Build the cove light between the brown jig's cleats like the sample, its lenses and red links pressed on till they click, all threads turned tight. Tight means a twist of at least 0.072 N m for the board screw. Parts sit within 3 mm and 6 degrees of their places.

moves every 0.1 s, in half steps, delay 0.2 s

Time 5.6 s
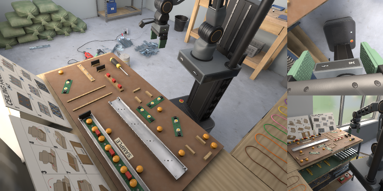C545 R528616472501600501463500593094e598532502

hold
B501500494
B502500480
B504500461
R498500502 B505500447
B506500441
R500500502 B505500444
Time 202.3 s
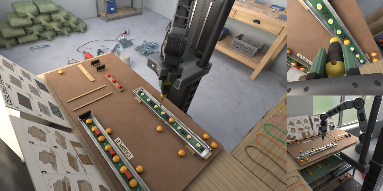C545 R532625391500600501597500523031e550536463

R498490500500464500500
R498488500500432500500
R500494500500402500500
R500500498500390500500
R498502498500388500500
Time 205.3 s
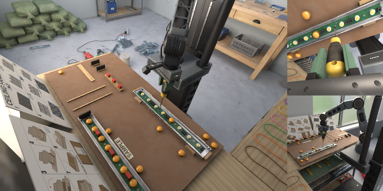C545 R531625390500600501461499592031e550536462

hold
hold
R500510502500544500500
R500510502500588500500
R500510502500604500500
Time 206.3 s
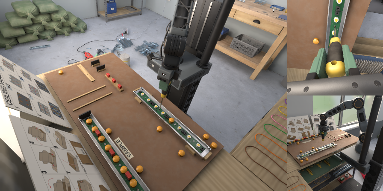C545 R531625391500600501553499585031e550536463

R500510500500544500500
R500510500500588500500
R502510502500604500500
R502510502500600500500
R500510500500564500500
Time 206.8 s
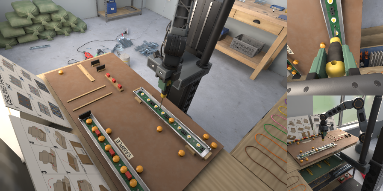C545 R532625391500600501583499556031e550536463

hold
hold
R500510500500502500500
R500510500500500500500
R500510500500494500500
R500506500500486500500
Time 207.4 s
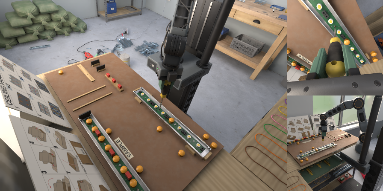C545 R532625391500600501598500522031e550536463

R500498500500476500500
R498490500500462500500
R498490500500432500500
R498496500500404500500
R498500498500390500500
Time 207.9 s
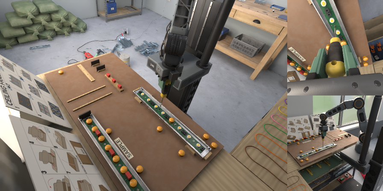C545 R532624391500600501588500547031e550536463

R498500498500386500500
R500500500500386500500
R500502500500386500500
R500502498500388500500
R500500498500388500500
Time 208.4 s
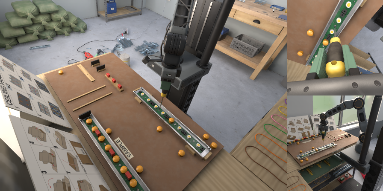C545 R531624390500600501504499600031e550536463

R500500498500386500500
R502502500500386500500
R502502500500386500500
R502502500500388500500
R500508500500388502500
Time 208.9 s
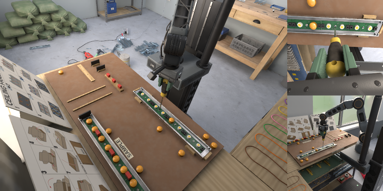C545 R532625390500600501414500552031e550536463

R500512500500402502500
R500512500500482500500
R498512500502568500500
R498514500502606500500
R498514502500606500500
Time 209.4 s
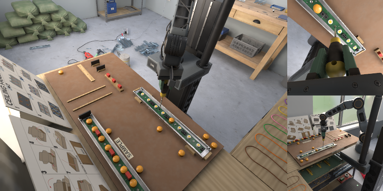C545 R532625390500600501400500496031e550536462

R498512502500568500500
R500512500500526500500
hold
hold
R498510502500546500500
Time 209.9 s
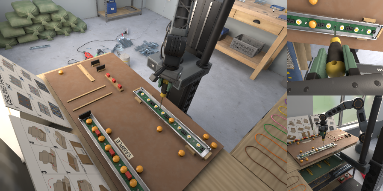C545 R532625390500600501415499553031e550536462

R498510502500588500500
R498510502500604500500
R498510502500598500500
R500510502500564500500
hold
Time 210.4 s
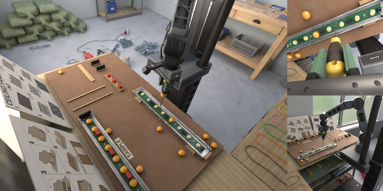C545 R531625390500600501461499592031e550536462

R500510500
hold
R498510500500508498500
R500510502500546500500
R500510502500584500500
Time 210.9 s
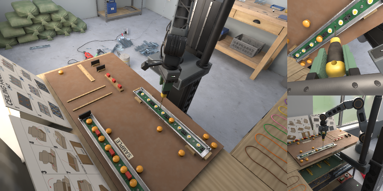C545 R531625390500600501478499598031e550536463

R500510502500602500500
R500510500500598498500
R500510500500562500500
R500510500500524500500
hold
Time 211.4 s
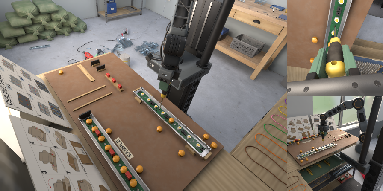C545 R531625391500600501549499587031e550536463

hold
R500510500500544500500
R502510500500588500500
R502510500500604500500
R502510500500598500500
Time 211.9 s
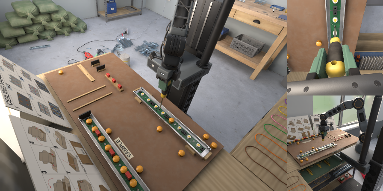C545 R531625391500600501571499571031e550536463

R500510500500564500500
hold
hold
hold
R500510500500496500500
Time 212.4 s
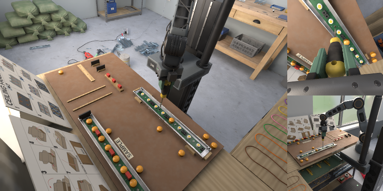C545 R532625391500600501597500523031e550536463

R500506500500490500500
R500498500500492500500
R500490500500492500500
R502484496500472500500
R507482493500444500500
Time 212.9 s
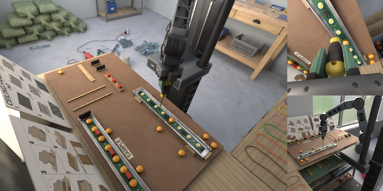C545 R532625391500600501596500529031e550536463

R509486487500418500500
R511490485500398500500
R513494485500390500500
R514494483500390500500
R514494483500390498500
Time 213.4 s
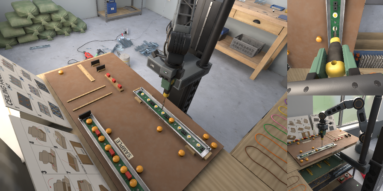C545 R534621388500600501554499584031e551536463

R513496485500388500500
R514496483500388500500
R514496483500388500500
R513496485500390500500
R513496485500388500500
